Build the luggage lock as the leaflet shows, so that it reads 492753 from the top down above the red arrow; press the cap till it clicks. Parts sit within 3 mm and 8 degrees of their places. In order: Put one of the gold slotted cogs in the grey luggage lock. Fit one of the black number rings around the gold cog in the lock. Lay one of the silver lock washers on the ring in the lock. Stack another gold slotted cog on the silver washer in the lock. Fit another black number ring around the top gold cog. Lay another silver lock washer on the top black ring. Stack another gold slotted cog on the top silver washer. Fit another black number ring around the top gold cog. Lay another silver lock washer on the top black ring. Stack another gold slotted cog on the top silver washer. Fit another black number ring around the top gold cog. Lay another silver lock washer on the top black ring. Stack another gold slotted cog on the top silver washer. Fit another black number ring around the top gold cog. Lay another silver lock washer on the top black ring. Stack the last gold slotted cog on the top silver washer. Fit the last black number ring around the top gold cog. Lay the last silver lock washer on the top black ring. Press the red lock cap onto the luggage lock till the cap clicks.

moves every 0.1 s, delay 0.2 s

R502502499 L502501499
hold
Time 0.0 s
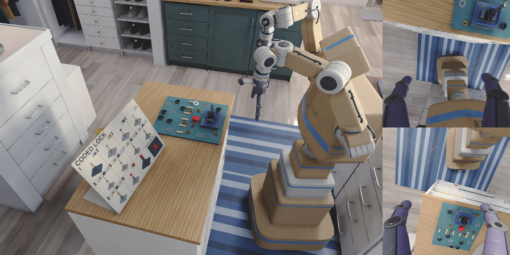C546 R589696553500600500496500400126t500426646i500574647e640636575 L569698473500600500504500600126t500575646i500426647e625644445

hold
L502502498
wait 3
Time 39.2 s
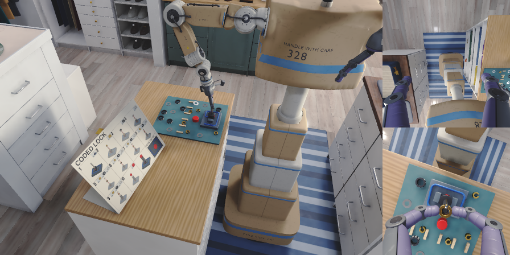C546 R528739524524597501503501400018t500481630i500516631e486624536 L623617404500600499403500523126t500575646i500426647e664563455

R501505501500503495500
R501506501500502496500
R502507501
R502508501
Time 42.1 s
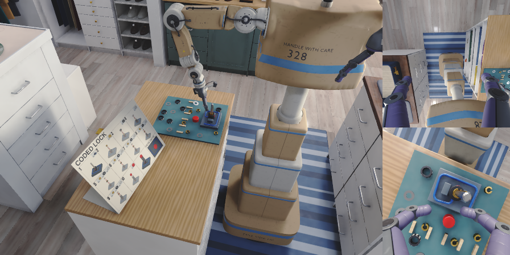C546 R518745532525597501512498401048t500467631i500531630e486624536 L623617404500600499403500523126t500575646i500426647e664563456

R459508537496475508500
R459523537497475508500
R459534536497475509500
R461540535498476509500
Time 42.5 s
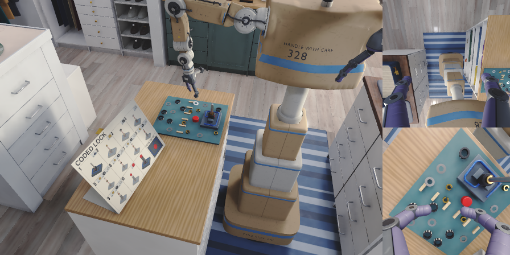C546 R500740548514599500546494411048t500467630i500532630e487616539 L623617404500600499403500523126t500575646i500426647e664563455

R470539528499481507500e505552496
R480534520499487505500
R490525515500493504500
R497517506500497503500
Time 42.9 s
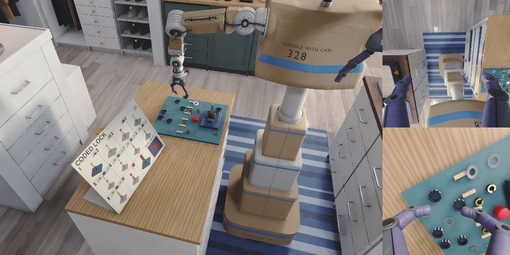C546 R483755562504600500574497433048t500467630i500532630e487637535 L623617404500600499403500523126t500575646i500426647e664563455

R500508502
hold
R501502500
hold
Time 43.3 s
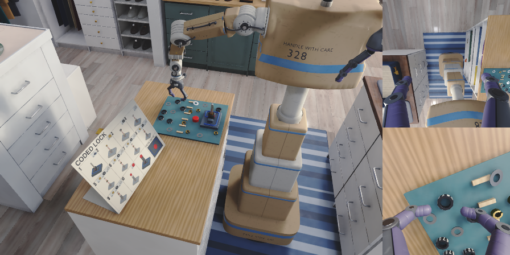C546 R480762566500600500579500438048t500467630i500532630e490647537 L623617404500600499403500523126t500575646i500426647e664563455

R501503501t500505500i500495500
R502509502
R502516502i500495500
R501517501t500506500i500495500
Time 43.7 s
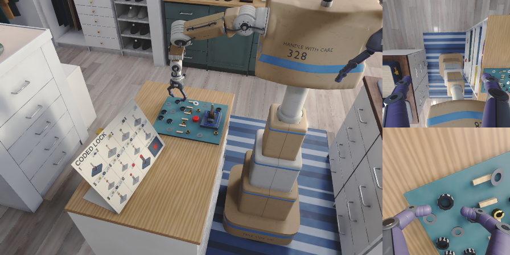C546 R480763565500600500578500438046t500468630i500531630e490647537 L623617404500600499403500523126t500575646i500426647e664563455

R501513501i500495500
R501508501t500504500i500495500
Rt500502500i500495500
Rt500498500i500499500
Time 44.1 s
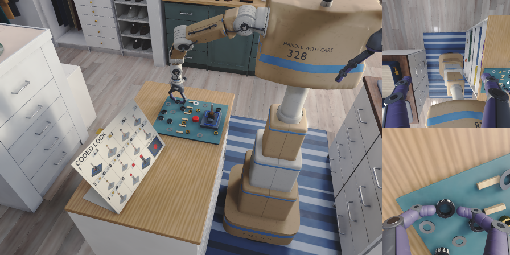C546 R480769566500600500578500438033t500475630i500524630e493653538 L623617404500600499403500523126t500575646i500426647e664563455

R501502501
R500502501
Rt500501500i500498500
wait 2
R501498500
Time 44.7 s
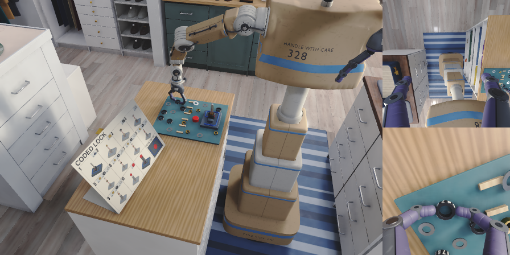C546 R480769566500600500578500438031t500475630i500522630e493654538 L623617404500600499403500523126t500575646i500426647e664563455

R502492500500499500500
R506484496500498500500
R512476491500497500500
R521468483500493500500
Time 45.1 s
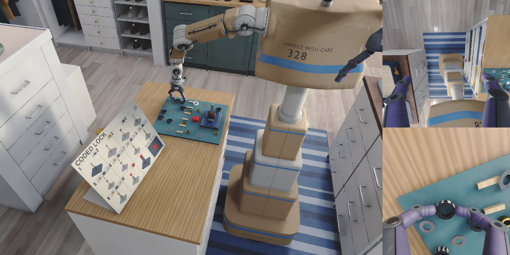C546 R480767566500600500579500439031t500475630i500522631e492652538 L623617404500600499403500523126t500575646i500426647e664563455

R530462476500487500500
R537461471499481499500
R541461467499476499500
R542466466500473499500
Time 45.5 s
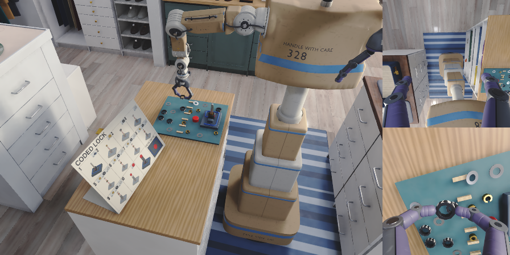C546 R490752557499600501587501450031t500475630i500522631e486635535 L623617404500600499403500523126t500575646i500426647e664563455

R542470465500472499500
R542479467499472499500
R541488467499472499500
R541495468500473499500
